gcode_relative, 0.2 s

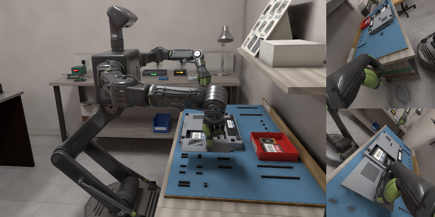R 465 -463 74, 0 -2 -100, 1 100 -2, 19, tips 17 22 107, 17 68 108, 6 45 63, -10 42 56, -22 41 52. L 441 348 81, 0 1 -100, -34 94 1, 14, tips 15 -32 124, 24 -62 125, 6 -61 125, -10 -40 66, -21 -39 60. Base. Camera 436 -1313 485, -14 94 -31, 99 14 -3

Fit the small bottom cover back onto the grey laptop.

T1 G91 G1 X0.2 Y36.9 Z8.4 A0.0 B0.4 C0.0 S4.0
T1 M100 (ring) 0.4 1.7 -0.7
T2 G91 G1 X0.0 Y0.0 Z0.0 A0.0 B0.0 C0.0 S14.5
